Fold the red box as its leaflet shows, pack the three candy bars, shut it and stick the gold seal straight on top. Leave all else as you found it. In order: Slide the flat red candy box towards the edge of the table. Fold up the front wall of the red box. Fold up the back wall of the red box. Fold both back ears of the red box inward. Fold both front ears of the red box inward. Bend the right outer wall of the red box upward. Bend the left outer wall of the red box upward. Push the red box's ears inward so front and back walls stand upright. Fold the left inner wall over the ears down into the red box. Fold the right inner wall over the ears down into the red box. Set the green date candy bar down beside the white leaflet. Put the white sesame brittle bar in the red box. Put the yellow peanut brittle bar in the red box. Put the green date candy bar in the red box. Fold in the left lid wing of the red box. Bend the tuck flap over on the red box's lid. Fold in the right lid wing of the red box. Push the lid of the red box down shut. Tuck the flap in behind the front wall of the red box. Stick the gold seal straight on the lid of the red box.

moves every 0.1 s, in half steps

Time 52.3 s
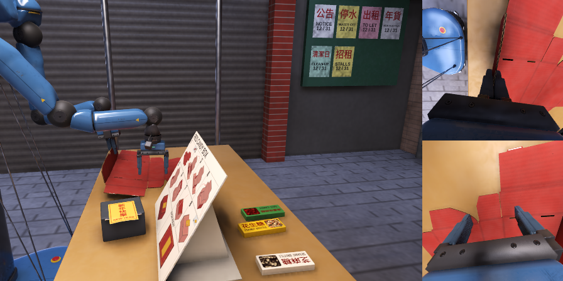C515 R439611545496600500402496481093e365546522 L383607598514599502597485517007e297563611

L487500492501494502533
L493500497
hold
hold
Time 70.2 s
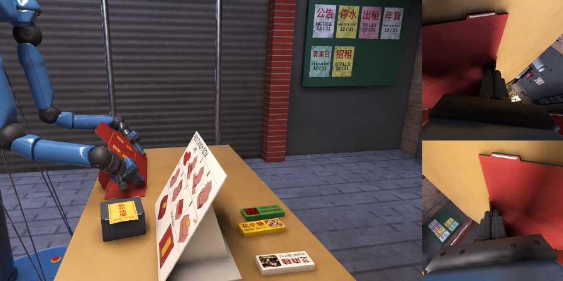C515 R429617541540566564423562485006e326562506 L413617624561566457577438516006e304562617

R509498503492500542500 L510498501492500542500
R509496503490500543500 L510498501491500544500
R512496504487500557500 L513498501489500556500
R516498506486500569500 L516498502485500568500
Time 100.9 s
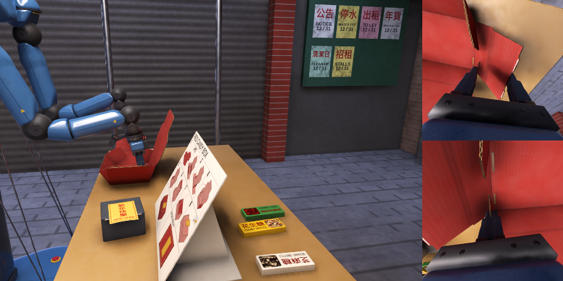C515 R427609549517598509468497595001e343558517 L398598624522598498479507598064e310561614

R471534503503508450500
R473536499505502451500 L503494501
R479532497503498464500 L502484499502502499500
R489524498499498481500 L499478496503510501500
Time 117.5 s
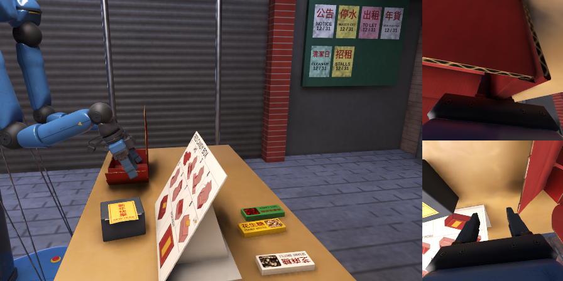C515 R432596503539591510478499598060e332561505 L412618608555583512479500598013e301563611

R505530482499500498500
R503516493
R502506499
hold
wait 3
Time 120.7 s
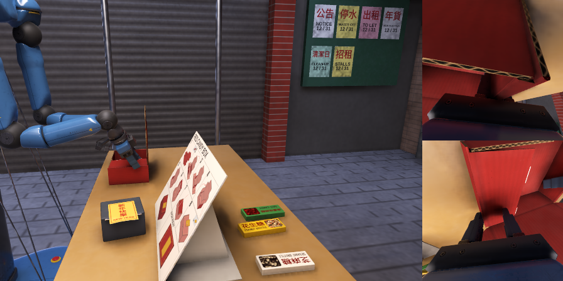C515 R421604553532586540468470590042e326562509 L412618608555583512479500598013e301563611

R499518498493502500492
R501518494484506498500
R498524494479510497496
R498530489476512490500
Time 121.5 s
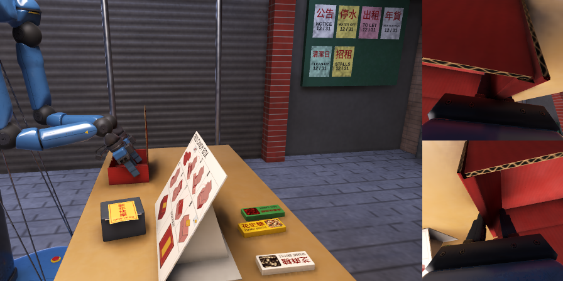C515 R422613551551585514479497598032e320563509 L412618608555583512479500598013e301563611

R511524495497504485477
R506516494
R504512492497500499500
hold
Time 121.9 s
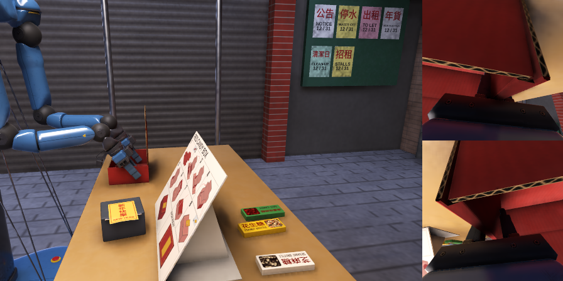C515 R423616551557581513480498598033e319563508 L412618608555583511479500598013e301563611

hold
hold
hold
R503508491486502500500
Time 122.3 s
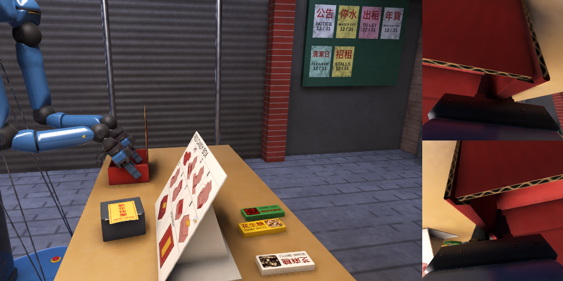C515 R423615550556581516479496598018e318563508 L412618608555583512479500598013e301563611

R505508489477502498500
R505510489474502498500
R505512489476502497500
R503516491479502497500
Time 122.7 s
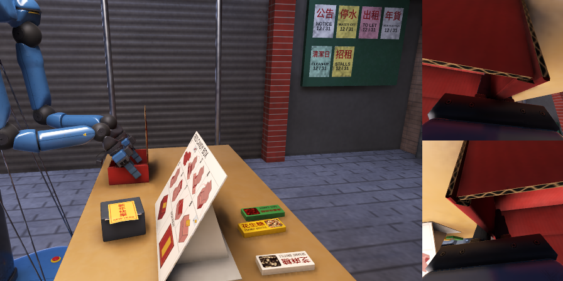C515 R424615549558581506479507598014e319563509 L412618608555583512479500598013e301563611

R503524493
R503532493
R504538492491502501500
R503544491
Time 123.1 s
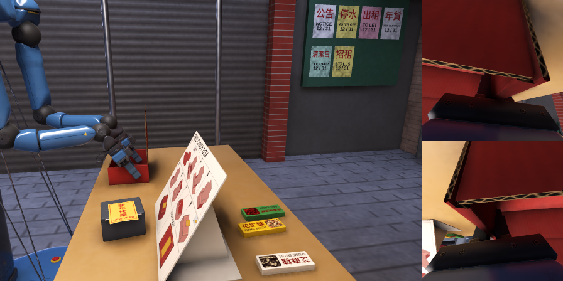C515 R424616549559581504479510597016e320563509 L412618608555583512479500598013e301563611

R503548491
R502546489
R502542489
R502542489
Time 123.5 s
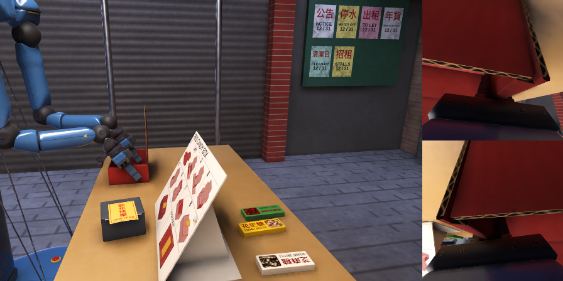C515 R424618549559581505479510597016e320563509 L412618608555583512479500598013e301563611

R501540490491502501510
R502540492494502502503
R501540494498502504500 L502514503501498497513
R502536496503502501500 L503512501501500497500
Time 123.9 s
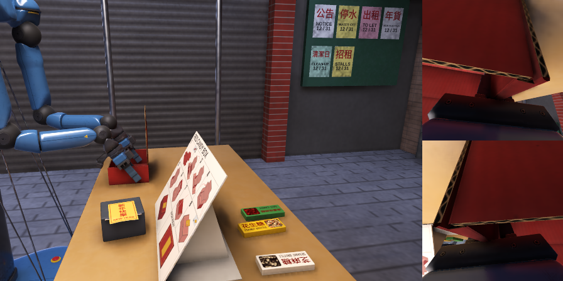C515 R424619549556582505479508597026e321563510 L412618608555583511479501598013e301563611

R503532498506502498500 L503512501502502496517
R503532498506502498500 L502508499
R504532499507502496500 L503506501
R504532499507502493500 L503504501
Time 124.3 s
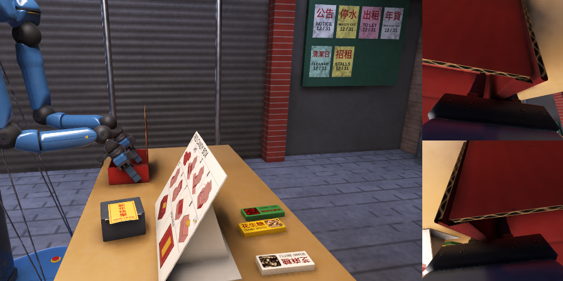C515 R423619550554584509479503598019e321563509 L412618608556582511480500598030e301563611

R506532498508502494500 L503500501
R505534497
hold
L506502501500500500500
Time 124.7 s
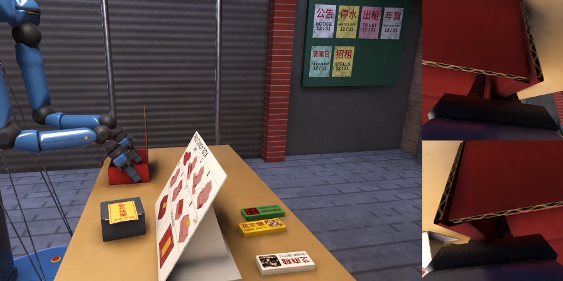C515 R423619550554584512479499598019e321563509 L411618608557582511480500598030e300563611

hold
R507532496500502493511 L504502499
R507524496 L500496500
R504514495 L494486499
R498494494 L486468497
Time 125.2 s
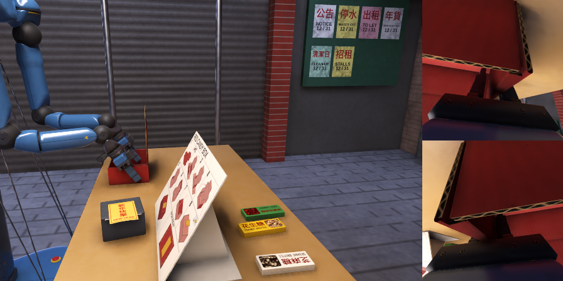C515 R423619550554584511479500598019e320563509 L410616608556582511480500598030e298563611

R488472493 L476454492
R474442493 L460444491501504502500
R457426493502502496540 L451438492502510506540
R442430496501510502540 L445448494502520513540
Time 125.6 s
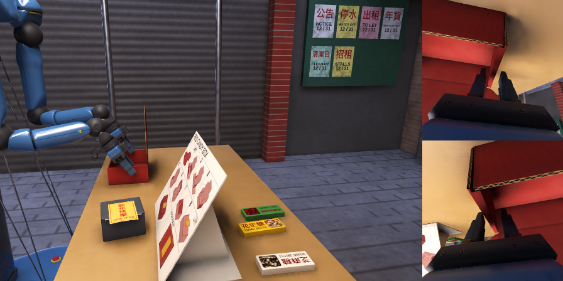C515 R418608548556582511481500598044e314563506 L403604606555583510483499599030e291563612

R431442501501522509530 L447464497502530521540
R420460510501538516500 L448480501503542529540
R410474517501550523500 L447490504503552537540
R411484521501554526500 L452494504503552534533
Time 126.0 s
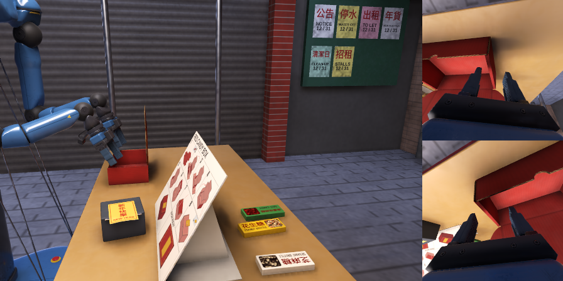C515 R400599550547588499507498600071e310563503 L390598606538593497514497599056e290563612

R420490520501550523500 L459494504503544529500
R439494517502538518500 L468496502503532522500
R462496511502526513500 L479498502501520516500
R482500505 L491500501
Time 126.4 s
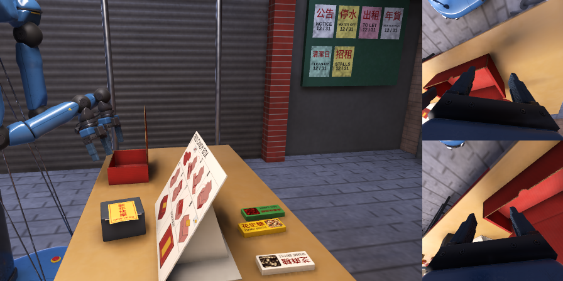C515 R386597554533593488536499593074e313563505 L383597607520598492539500592074e295563612

R494502502 L498502501501502502500
hold
L500500500500500500500
hold
hold
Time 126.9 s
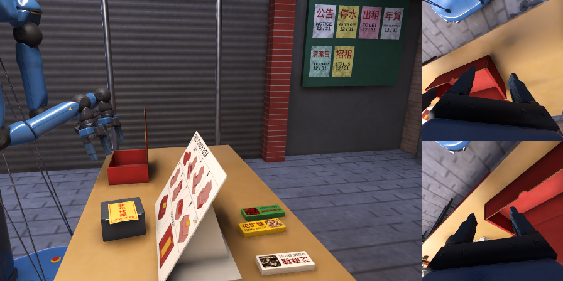C515 R386597554532594488537500593074e314563505 L383597607519598492540500592074e295563612

R499500498 L498500501
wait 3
R498494501 L500496500
R500482500e501482502 L500482500e500482500
R500466500e501464502 L500466500e500464500
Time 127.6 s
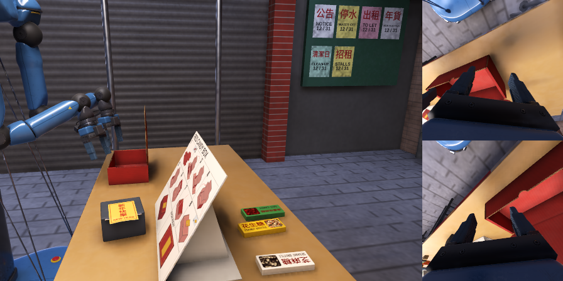C515 R385595554532594488537500593074e314562505 L383595607519598492540500592074e295562612

R500458500e501456502 L499458498e500456500
R497458499e500458500 L497460499e500458500
R499466498e500462500 L498466501e498462501
R500484500e500478500 L500482500e500478500
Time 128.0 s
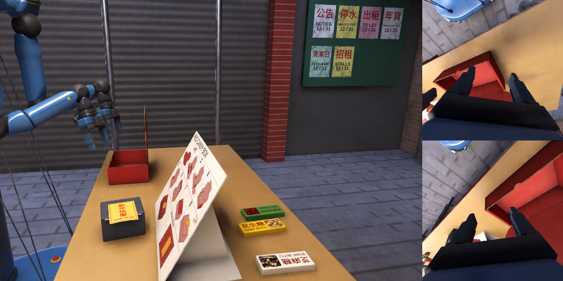C515 R385586554532594488537500593074e313552505 L382586607519598492540500592074e295552612

hold
R500500500
hold
hold
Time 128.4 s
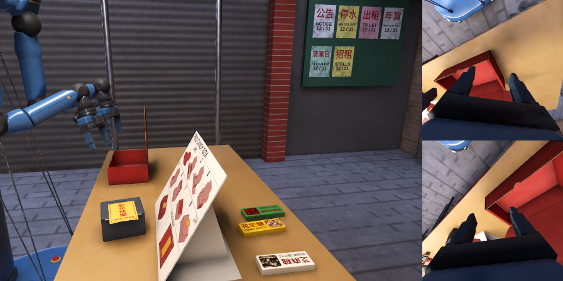C515 R385586554532594488537500593074e313552505 L383586607519598492540500592074e295552612

hold
B499502504
B496506513
B492512525
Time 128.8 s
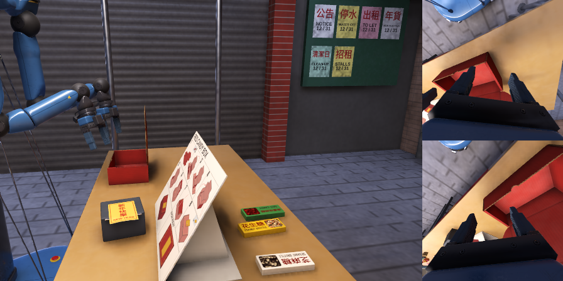C515 R384586557532594489534500594074e313552507 L380586610519598493538500593074e293552613

B489518536
B486523546
B483527555
B481530563
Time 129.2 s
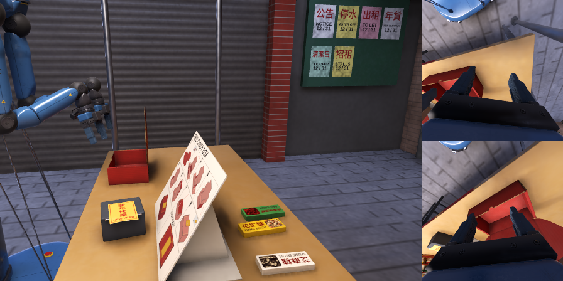C515 R374586582534594494519500598074e312552519 L361586634520598495523500597074e277552622

B479532569
B477533572
B476534575
B476535576
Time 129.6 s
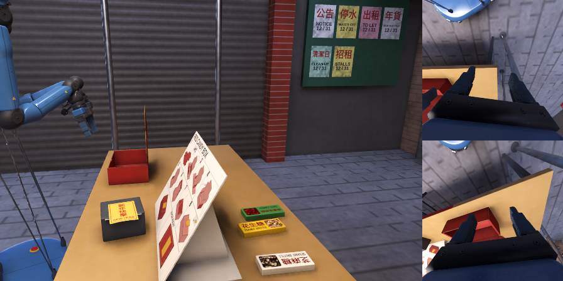C515 R352586614534594501497500600074e306552538 L328586661521598500501500600074e249552631

B477535574
B478533571
B480530566
B482528560
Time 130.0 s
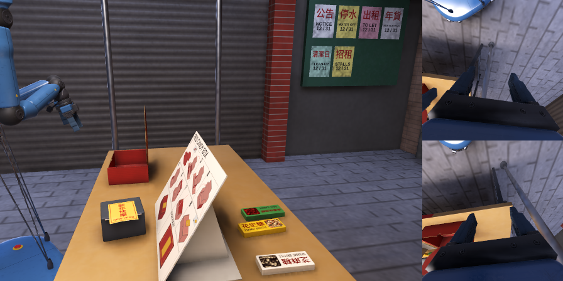C515 R325586639534594508475500597074e296552556 L291586680521598504479500598074e220552633

B485524551
B488520541
B491515531
B494509520
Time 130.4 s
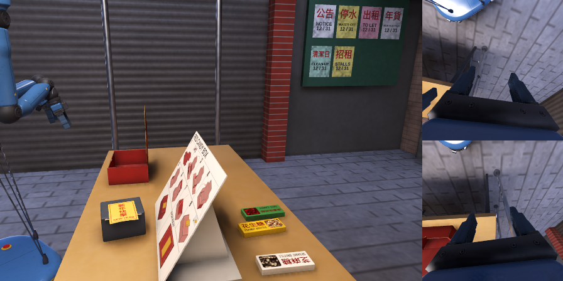C515 R308586650532594512464500593074e288552565 L270586687520598507468500595074e203552631

B498504509
B501502500
B503503496
B506507494
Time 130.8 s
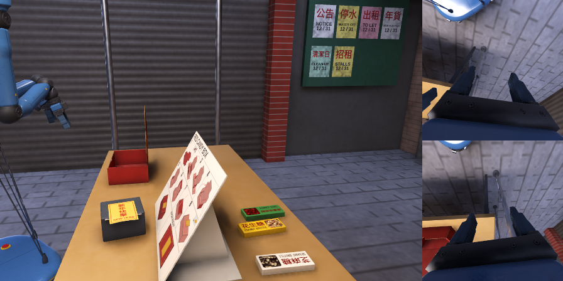C515 R308586650532594513464500593074e287552566 L270586688520598507468500595074e201552632

B508511492
B510514490
B513516488
B516519485
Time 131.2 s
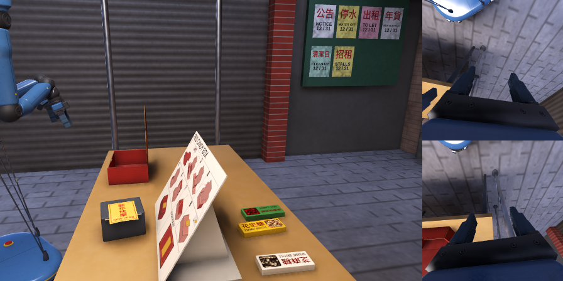C515 R307585656533594512467500594074e285552571 L270586695520598506471500596074e201552640

B518521483
B519524481
B522526479
B524529476
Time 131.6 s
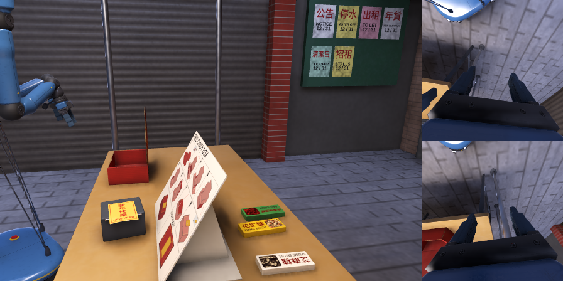C515 R309586665533594510473500596074e281552582 L274586706520598505477500597074e201552655

B526532475
B528534473
B531536471
B533538469
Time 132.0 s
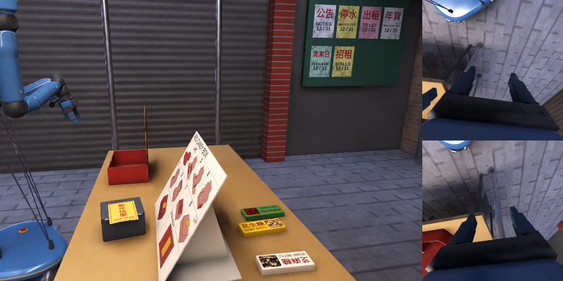C515 R311586678534594507482500598074e276552597 L280586721521598503486500599074e202552676

B534540467
B535542466
B537544464
B539546463
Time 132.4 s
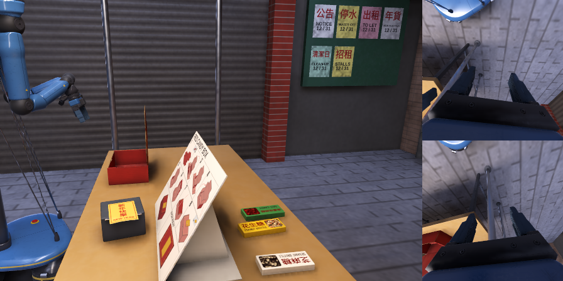C515 R315586693534594503492500600074e272552616 L289586740521598501496500600074e207552703

B540547462
B542548461
B543550459
B544551458
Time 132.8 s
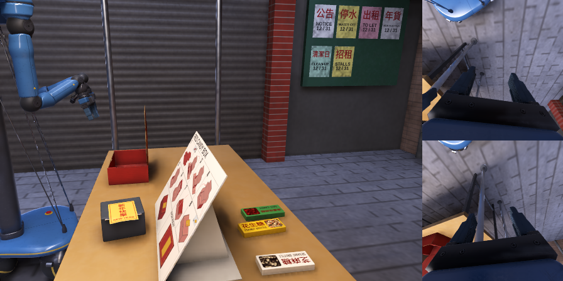C515 R322586710534594499505500600074e270552638 L303586760521598498509500600074e216552733

B545552458
B546553457
B546554456
B546554456
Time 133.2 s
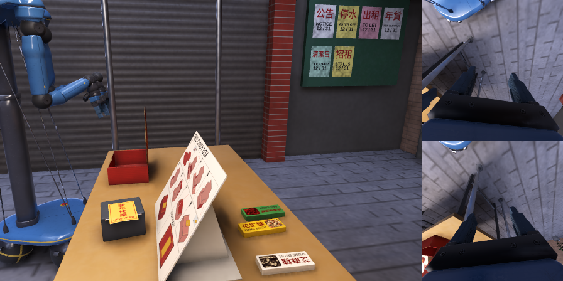C515 R332586728534594494518500598074e271552663 L319586779521598495522500598074e230552764

B547554456
B547554455
B547554455
B547554455
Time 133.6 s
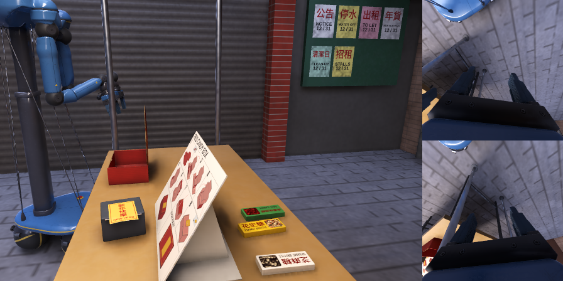C515 R345586744533594489532500595074e275552689 L339586797520598493535500593074e249552794

B547554456
B547554456
B546554457
B546553457
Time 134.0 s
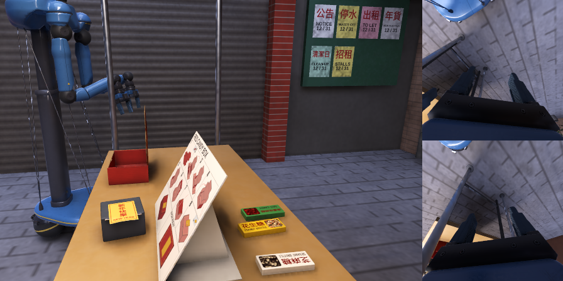C515 R360586758531594485544500590074e283552713 L361586812519598490548500588074e271552821

B545552458
B544551458
B542550459
B541548460
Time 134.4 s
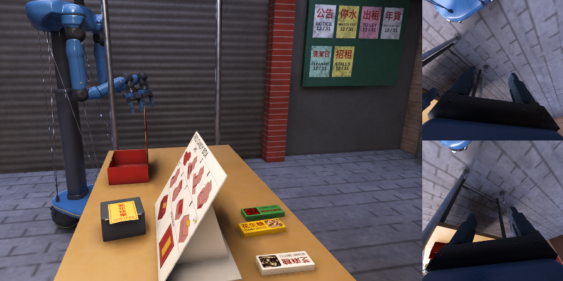C515 R375586770529594481556500583074e293552735 L384586822517598488559500581074e296552843

B541548461
B540546463
B538544464
B536542466
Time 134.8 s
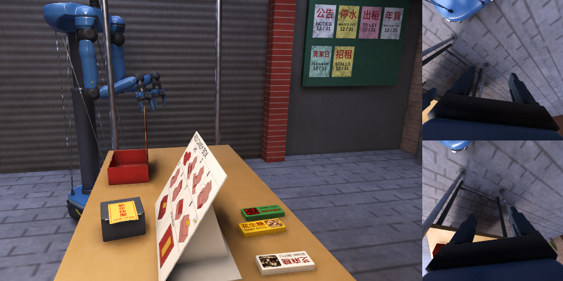C515 R390586778526594478565500576074e305552753 L405586829516598486568500574074e320552860

B534541467
B532539469
B531537470
B529534472
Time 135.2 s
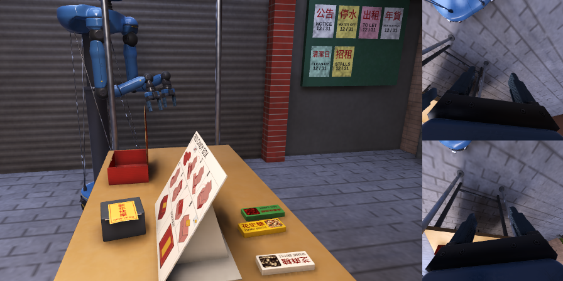C515 R403586784524594475572500570074e316552768 L422586833514598484574500567074e342552873

B526532474
B524530476
B523527478
B521524481
